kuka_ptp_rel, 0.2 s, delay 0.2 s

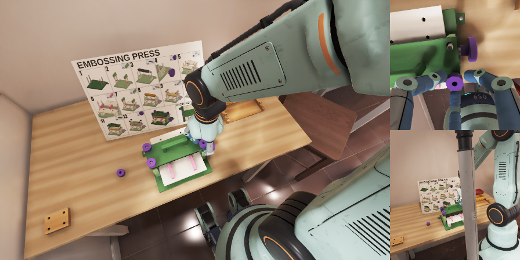R joints -14 -8 138 -4 40 143, 259 67 134, 0 0 -100, -60 -80 0, 32, tips 0 -23 147, 21 12 147, -21 12 147. Torso joints 189. Base. Head -22 60. Camera 39 185 642, 46 -19 -87, -37 -93 0

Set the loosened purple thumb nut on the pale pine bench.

PTP_REL {A1 0.00, A2 0.02, A3 0.08, A4 0.06, A5 -0.12, A6 1.50}
GRIP(9.2)
SET_index({index_x -2.1, index_y -1.1, index_z -0.9})
SET_middle({middle_x 0.8, middle_y -0.4, middle_z -1.0})
